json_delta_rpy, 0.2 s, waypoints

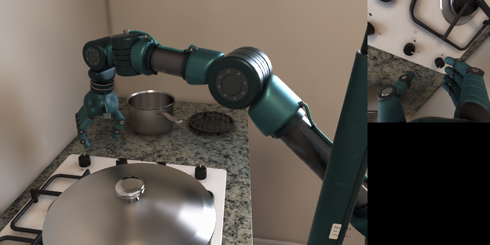R 264 719 114, 5 17 -98, -51 85 12, 66, tips 0 -41 144, 35 41 147, 12 43 146, -12 43 147, -35 41 147. Camera -484 354 562, 88 14 -45, 16 -99 1

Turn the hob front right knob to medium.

{"arm": {"position": {"x": 1.8, "y": -38.1, "z": 22.0}, "rotation": {"roll": -0.2, "pitch": 0.1, "yaw": 0.0}, "grip": 0.64, "thumb": {"thumb_x": 0.0, "thumb_y": -8.9, "thumb_z": -0.1}, "index": {"index_x": 0.0, "index_y": 7.0, "index_z": -0.1}, "middle": {"middle_x": 0.0, "middle_y": 5.6, "middle_z": -0.1}, "ring": {"ring_x": 0.0, "ring_y": 6.5, "ring_z": 0.0}, "little": {"little_x": 0.0, "little_y": 7.0, "little_z": -0.1}}}
